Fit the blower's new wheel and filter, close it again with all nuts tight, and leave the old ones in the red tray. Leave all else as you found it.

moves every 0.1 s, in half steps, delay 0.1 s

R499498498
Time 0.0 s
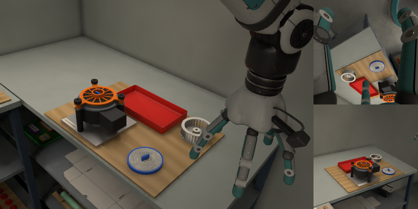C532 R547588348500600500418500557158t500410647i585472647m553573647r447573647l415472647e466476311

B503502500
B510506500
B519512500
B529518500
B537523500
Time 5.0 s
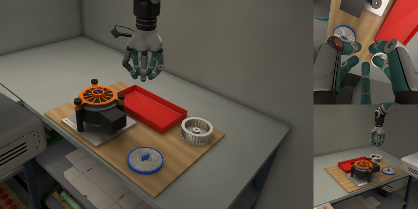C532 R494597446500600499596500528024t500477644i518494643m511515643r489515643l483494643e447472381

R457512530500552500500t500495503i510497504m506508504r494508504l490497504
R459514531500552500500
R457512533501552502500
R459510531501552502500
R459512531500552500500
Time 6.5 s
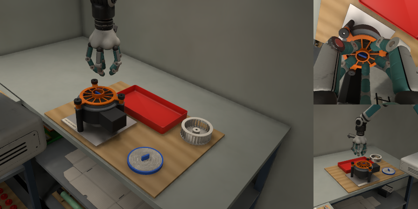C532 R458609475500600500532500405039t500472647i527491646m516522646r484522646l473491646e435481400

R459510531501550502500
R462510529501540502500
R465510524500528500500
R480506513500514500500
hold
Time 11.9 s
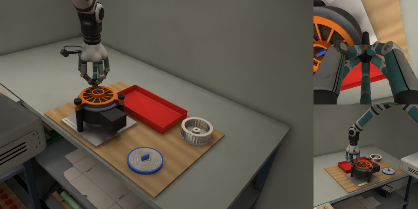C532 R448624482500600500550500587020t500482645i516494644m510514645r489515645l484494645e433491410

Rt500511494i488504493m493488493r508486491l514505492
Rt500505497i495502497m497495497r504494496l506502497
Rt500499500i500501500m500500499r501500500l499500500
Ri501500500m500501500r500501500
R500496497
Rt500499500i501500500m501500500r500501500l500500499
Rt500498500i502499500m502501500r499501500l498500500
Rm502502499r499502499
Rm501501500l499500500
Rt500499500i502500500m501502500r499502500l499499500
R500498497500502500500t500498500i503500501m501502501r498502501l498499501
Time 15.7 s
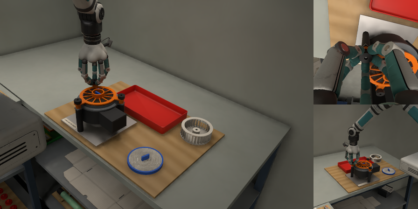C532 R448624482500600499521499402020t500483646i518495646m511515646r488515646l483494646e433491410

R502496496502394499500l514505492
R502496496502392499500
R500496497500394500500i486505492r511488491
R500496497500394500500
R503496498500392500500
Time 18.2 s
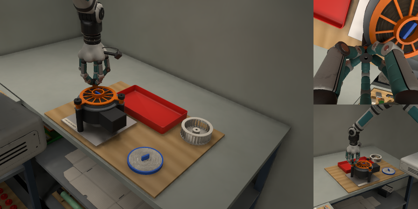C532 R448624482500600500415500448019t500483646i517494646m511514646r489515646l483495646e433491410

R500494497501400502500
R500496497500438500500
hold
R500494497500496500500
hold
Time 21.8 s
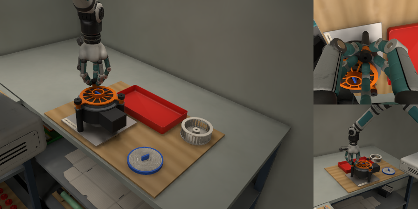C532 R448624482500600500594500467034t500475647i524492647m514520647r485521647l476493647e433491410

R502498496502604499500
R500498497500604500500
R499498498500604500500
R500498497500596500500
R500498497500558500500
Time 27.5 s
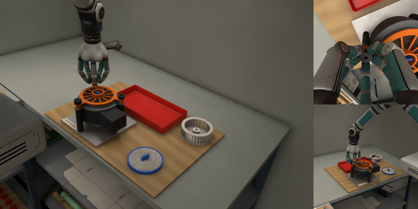C532 R448623482500600500456500410023t500481646i518494646m513516647r488516647l482493646e433490409

R499496496500582500500i501499499m500501499r499500499
R499498496500600500500t500496500i504498500m502503500r497503500l496499500
R500498497500604500500t500496500i504499500m502503500l497499501
R500498497500604500500t500497500m501502500l498499500
R500498497500604500500t500498500l498500500
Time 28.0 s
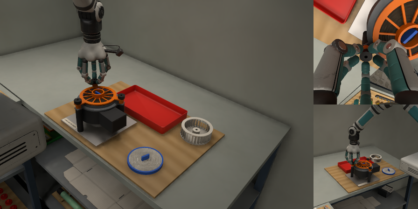C532 R448623482500600500405500468031t500477646i522493646m514519646r486519646l479493646e433490409

R499498496500604500500m500501500l498500500
R500498497500604500500i501500501l498500501
R500498497500604500500r500501500
R502498496500604500500t500499501
R500498497500604500500
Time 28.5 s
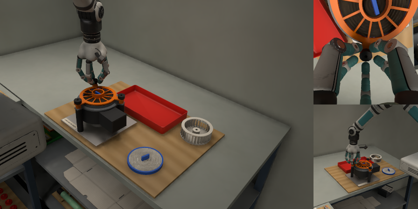C532 R448623482500600500415500552033t500476646i523493646m514520646r486520646l477493646e432490409

R500498497500604500500
R500498497500604500500
R500498497503604500500
R500498497503606500500
R502496496500606500500
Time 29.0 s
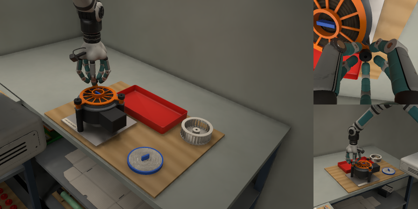C532 R448623482500600500496500600034t500475647i523493646m514520646r486520646l477493647e433490409

R500496497500604500500
R500498497500604500500
R500498497500604500500
R500498497500604500500
R500498497501604502500
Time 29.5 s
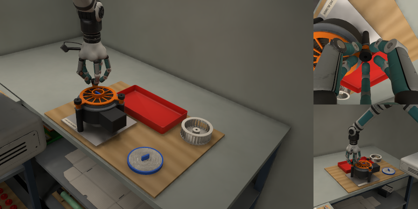C532 R448623482500600499581500559034t500475647i523493646m514520646r486520646l477493647e433490409

R500498497501604502500
R502498496500604500500
R500498497500604500500
R500498497502604499500
R500496497502604499500
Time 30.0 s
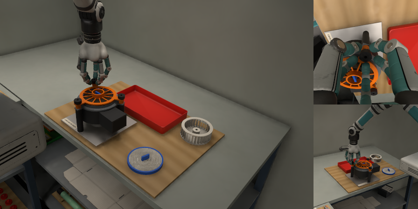C532 R448623482499600500594500467034t500475647i523493646m514520646r486520646l477493647e433490409

R500496497500604500500
R500498497500604500500
R500498497500604500500
R500498497500594500500
R500498497500558500500
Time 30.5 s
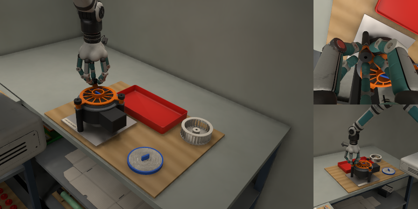C532 R448623482500600500525500403034t500475647i523493646m514520646r486520646l477493647e433490409

hold
hold
hold
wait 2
R500500497
hold
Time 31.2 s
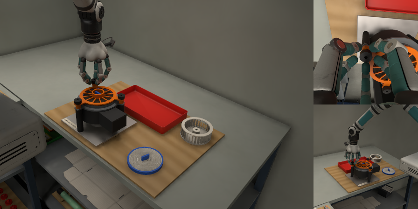C532 R448623482500600500500500400034t500475647i523493646m514520646r486520646l477493647e433490409

hold
Rt500501499
Rt500505499i497501500m498498500r502497500l504501500
Rt500505500i495501500m497497500r503496500l505501500
R502498496500498500500t500504500i495501500m497497500l505501500
R500498497500496500500t500504500i495501500m497496500r503496500l505502500
R500498497500484500500t500504500i496502500m498496500r503496500l504502500
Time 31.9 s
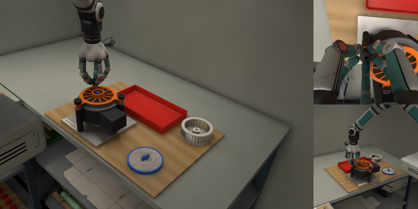C532 R448624482500600500501500400025t500480646i519494647m512517646r488517647l481494647e433491410

R500498497500466500500t500500499i499501499m500499499r501498499l502501499
R500498497500436500500t500504497i493502496m496494496r505493496l507502496
R500500497501408502500t500509495i487504492m493489493r509489492l513505492
R500498497501396502500t500511494i484505491m491487491r510487490l515506490
R500496497500394500500l515506491
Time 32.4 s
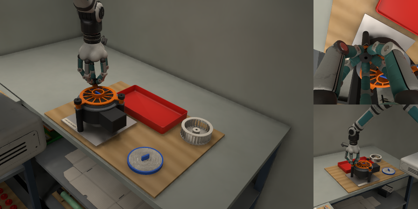C532 R448624482500600500545500411021t500482646i517495646m510515646r489515647l483494646e433491410

R500496497500392500500i486504492m492488492
R500496497500392500500
R502496496500394500500r509487492
R500496497501394502500m493488493
R500496497501394502500
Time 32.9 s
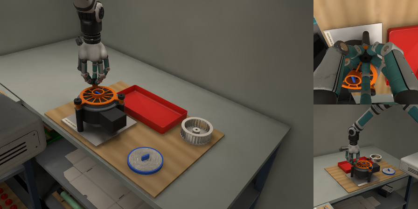C532 R448624482500600499600500500020t500482645i516494646m510515645r489515646l484494646e433491410

R502496499500394500500
R502496499500392500500
R502496499500392500500
R502496499500394500500
R500496497500394500500
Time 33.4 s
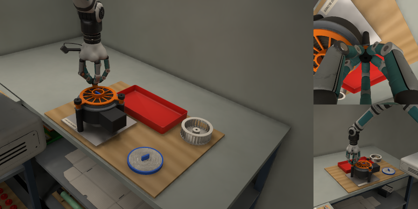C532 R448624482500600499555501584020t500482646i516494646m510515645r489515646l484494646e433491410

R500496497500394500500
R502496499501394502500
R502496499501394502500
R500496497502394499500
R500496497502392499500
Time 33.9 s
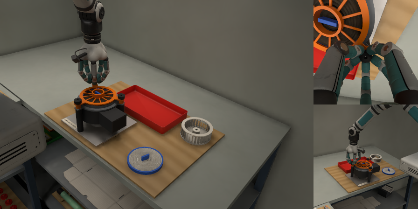C532 R448624482500600500469500595020t500482646i516494646m510515645r489515646l484494646e433491410

R502496499500392500500
R502496499500394500500
R500496497500394500500m493487493l514507492
R500494497500394500500
R500494497500394500500
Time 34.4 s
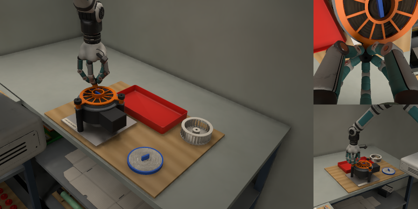C532 R448624482500600500403500526020t500482645i516494646m510515646r489515646l484494646e433490409

R500492497500394500500
R500494497500392500500
R500496497500392500500
R500496497500394500500i486506492m492488492r508486491l515504491
R500496497501414502500
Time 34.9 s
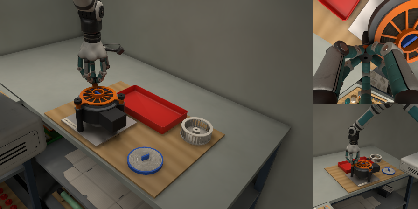C532 R448623482500600500426500432020t500482645i516493646m511514646r490516646l483495646e433490409

R500496497501456502500
R500498497500488500500
Rt500508496i489506493m493491493r506488493l512503493
Rt500506497i491505495m494493495r504490495l510503495
R500488497
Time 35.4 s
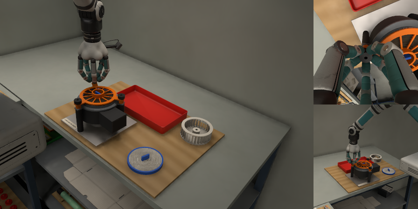C532 R448623482500600500458500409020t500482645i516494646m511514645r489515646l484494646e433490409

R502472496
R497462500502506499500
R486462508500518500500
R476470518500540500500
R469484526500570500500
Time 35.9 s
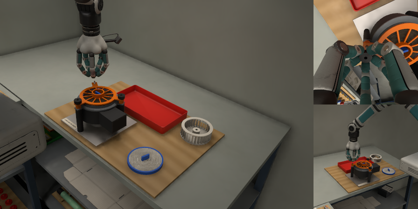C532 R447616483500600500452500412021t500482646i516494646m510515645r489515646l483494646e431487407

R465496529500590500500t500508496i490504494m494491494r507489493l512504493
R466502531500594500500t500509495i488505493m493490493r508488492l513504492
R466506528500594500500t500510495i486505492m492488492r509487491l515505491
R469516526501598502500
R471522525503600500500
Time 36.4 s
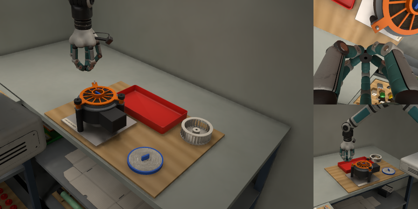C532 R437616493500600500402500479020t500482646i516494646m510515645r489515646l484494646e427492412

R476532518502600499500
R481538512500598500500
R489544508501600502500
R494546505501604502500
R497550500500604500500
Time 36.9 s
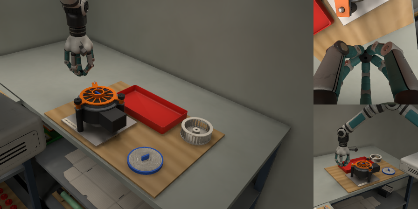C532 R432625497500600500419500559020t500482646i516494646m510514645r489515646l484494646e425499417

R499550498500604500500
R500550497502598499500
R500550497502580499500
R500554497501556502500
R500564497501528502500
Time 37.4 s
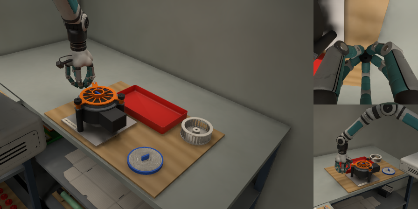C532 R431639498501600500496500600020t500482646i516494646m510514645r489515646l484494646e425508422

R500566497i487506492m493489493r507486492
R500556497t500507497i491505495m495492496r505490494l511503494
R500538497m496493496r504490495l510503495
R500518497
Ri491504495
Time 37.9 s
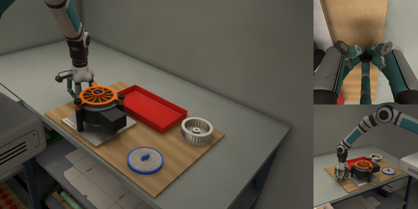C532 R431655498500600500509500600021t500482646i517494646m510515645r489515646l484494646e425520426

hold
hold
Rt500504498i495502498m497495498r504494497l506502497
Rt500501500i499500500m499499500r501499500l501500500
Rt500499500i501500500m500501500r499500500l499500500
Rr499500500
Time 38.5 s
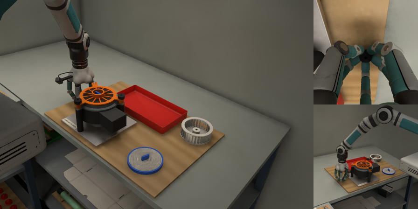C532 R431656498500600500508500600022t500481646i517494646m511515646r488516647l483494646e425520426

Rt500499499i501500499m501500499r499500499l499500499
Rm501501499r499501499
Rt500496500i504499500m503503500r498503500l496499500
Rt500493500i507498500m505506500r496506500l493498500
Rt500494501i507498501m504505501
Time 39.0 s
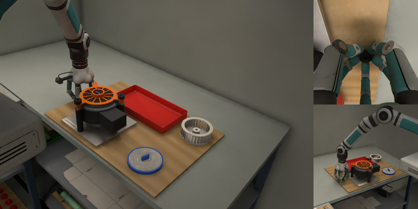C532 R431656498500600500508500600029t500478646i520493646m513518645r486518646l480493646e425520426

hold
Rl497500501
Rt500499500
R500492497i501500500
R500478497
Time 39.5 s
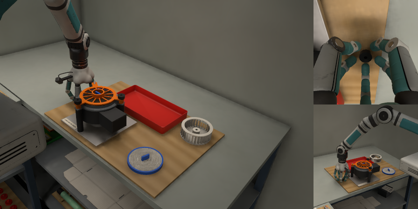C532 R431656498500600500508500600039t500473647i526491647m516522646r483522646l474492647e425520426

R500458497
R500436497
R502418496500510500500
R504410495500532500500
R505408494499558498500
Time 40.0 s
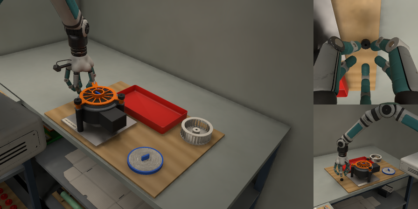C532 R432640497500600500514500599039t500472647i526491647m516522646r483522646l473492647e425510422

R507410492500582500500
R512416489498598501500
R523430477498606501500
R536444468500610500500
R549464452500612500500
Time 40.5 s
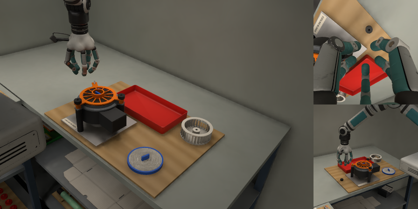C532 R435619494500600500583500555039t500472647i526491647m516522646r483522646l473492647e426495414

R560478444500612500500
R567488439500610500500
R568492438500610500500
R568496438500610500500
R568496438500610500500
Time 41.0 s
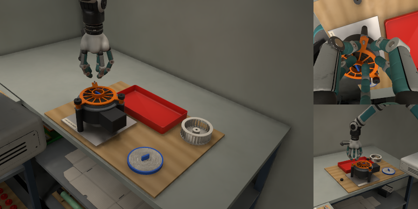C532 R452615479500600500590500456039t500472647i526491647m516522646r483522646l473492647e433485405

R570496437500610500500
R568494438500610500500
R565494440499610498500
R559494445499602498500
R549496455500580500500
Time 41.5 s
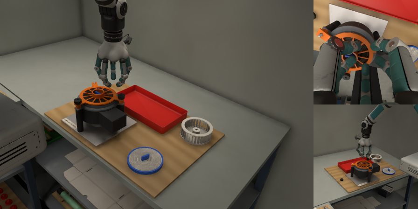C532 R471614463500600500509500400039t500472647i526491647m516522646r483522646l473492647e441480397

R536496468500554500500
R517498482500526500500
hold
hold
R500522497
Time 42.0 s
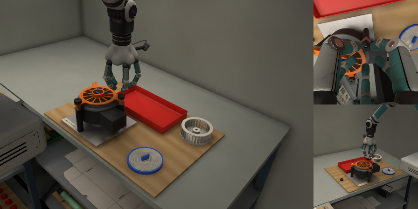C532 R476614458500600501475501403039t500472647i526491647m516522646r483522646l473492647e444478393

R502544496
R503548498
R502538499
R500520497
hold
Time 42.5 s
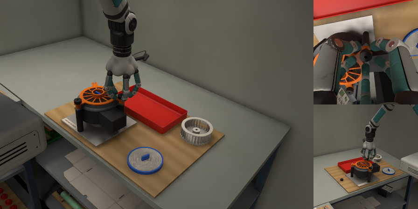C532 R477624458500600500475500403039t500472647i526491647m516522646r483522646l473492647e447483398

hold
Rt500502500i498500500m500499500r501500500l502501499
Rt500505500i495502500m498496500r503497500l506502499
Rt500508500i492503500m496494500r505494500l509503500
Rt500505500m494492500r506491500l509503500
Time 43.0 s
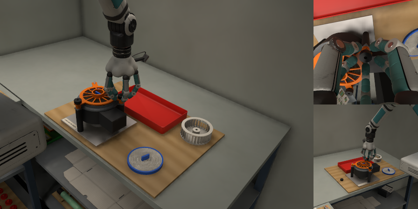C532 R477624458500600501475500403032t500477647i522493647m514519646r486520646l478493647e447484398

Rt500505500i495502500m497496500r503496500l505501500
Rt500505500i495501500m497496500r503496500l501500500
Rt500502499i497501498m498498498r502497498l504501498
Rt500505496i491503494m494492494r506492494l511503494
Rt500509494i486505491m491488491r509488491l517505490
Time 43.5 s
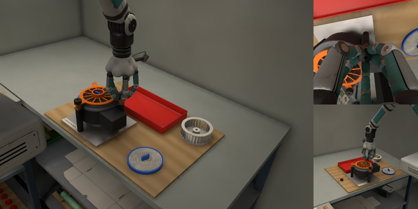C532 R477624458500600501475500403022t500481647i518494647m511515647r488516647l481494647e447484398

Rl516505491
R500496497500498500500
R500496497500486500500
R500496497500472500500i485504492r509489492l516505491
R500496497500460500500t500509495m491488492r510488492
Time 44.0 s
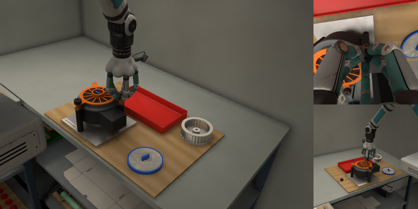C532 R477624458500600500482500402019t500482645i517495646m510514645r489514646l483495646e447484398

R500496497500452500500l517505491
R500496497500446500500i484505491l517505490
R500496497500440500500t500510495m490488491r510488491
R500496497500432500500m490487491r511487491l518505490
R500496497500424500500i483505490l518505489
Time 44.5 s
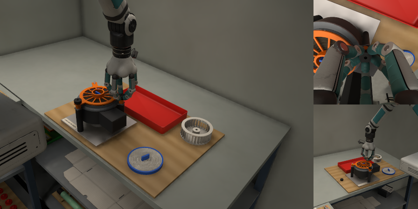C532 R477624458500600500538500407019t500483645i517495646m510514645r489514646l483495646e447484399

R500496497500412500500t500511494i482505490m489486490r512486490l519506489
R500496497500402500500t500512493i481505489m489485489r512485489l520506488
R500496497500398500500
R500496497500396500500
R500496497500396500500
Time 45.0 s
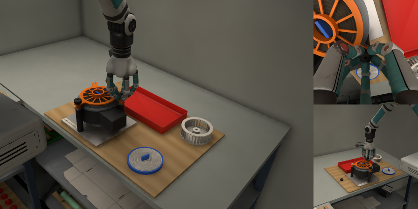C532 R477624458500600500593500463019t500483645i517494646m510514645r489514646l483495646e447484399

R500496497501396502500
R500496497501396502500
R500496497500398500500
R500496497500400500500
R500496497500430500500
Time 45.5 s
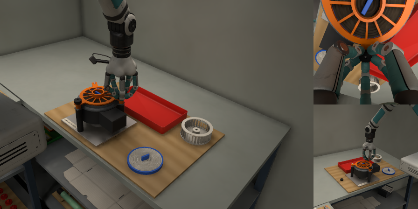C532 R477624458500600500584500555019t500483645i517494646m510513645r489514646l483495646e447484399

hold
Rr513486489
R502496496500500500500
hold
Rt500510495i484505491m490488492r511488491l518504490
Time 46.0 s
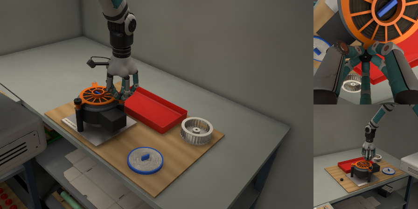C532 R477624458500600499570500572019t500483645i517494646m511513645r490514646l483495646e447484399

Rt500504498i493502497m495495497r505495497l508502497
Rt500499500i499500500m499500500r499500500l499500500
Ri500500499m500501500
R500498497i500500499r499500499
Rt500500499i500500499m500501499r500501499l500500499
Rt500498499i502500499m501502499r499502499l498499499
Rt500496499i503499499m502503499r498503500l497499499
Rt500497500i503499500l497499500
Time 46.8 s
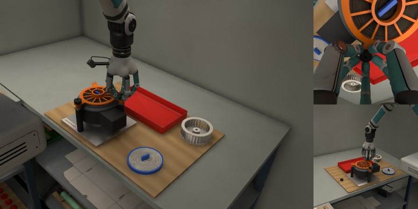C532 R477624458500600499570500572025t500479645i520494646m512516645r488516645l480494646e447484399

Rm501502501l497499501
R500498497500502500500t500499501m501502501r499502501
R500498497500536500500t500499501i501500501m501502501
R500498497500578500500t500499501
R500498497502600499500t500499501
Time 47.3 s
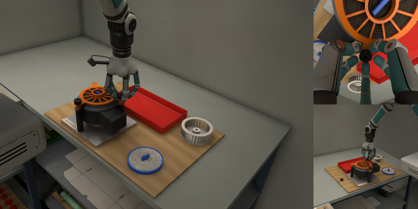C532 R477624458500600499587500549032t500476646i523493646m514519646r486519646l477493646e447484399

R500498497502604499500l499499500
R500498497501606502500
R500498497501606502500
R500498497500606500500
R500498497500606500500
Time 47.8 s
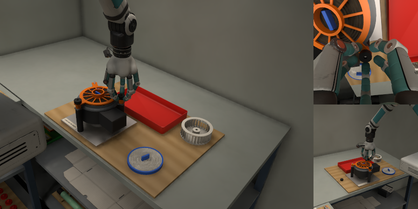C532 R477624458500600500593500464033t500475647i523493647m515519646r486520646l476492646e447484398

R500498497500606500500
R500498497500606500500
R500498497500606500500
R500498497500606500500
R500498497500606500500
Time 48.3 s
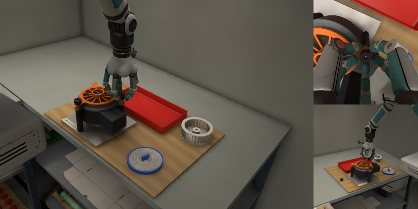C532 R477624458499600500521500402033t500475647i523493647m515519646r486520646l476492646e447484398

R500498497500578500500
R500498497502536499500
hold
hold
hold
